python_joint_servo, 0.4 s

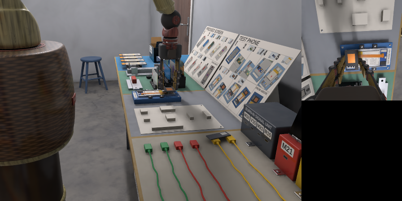R joints -23 33 39 78 1 29 109, 576 230 863, -1 0 -100, -100 -5 1, 46. Torso joints 336. Camera 377 -912 1217, 10 93 -35, 99 -10 0
arm.servo_j([-0.395, 0.573, 0.687, 1.367, 0.010, 0.512, 1.907])
arm.gripper.move(0.046)
torso.move(0.336)

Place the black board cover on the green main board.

arm.servo_j([-0.397, 0.581, 0.688, 1.363, 0.011, 0.507, 1.907])
arm.gripper.move(0.042)
